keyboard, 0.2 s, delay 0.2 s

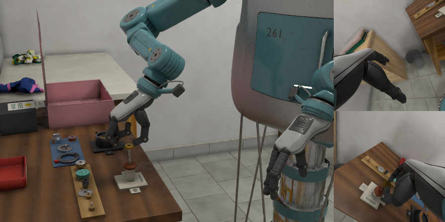R -92 409 912, 2 100 -7, -95 0 -30, 9, tips 18 29 107, 18 62 109, 6 43 66. L 241 406 742, 0 100 0, 75 0 66, 96, tips 15 12 123, 21 -106 124, 4 -106 125. Camera 1306, 0 33 94, 100 0 0

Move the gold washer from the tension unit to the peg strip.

R> a21 f3 s38 x9 middle 0 1 -1
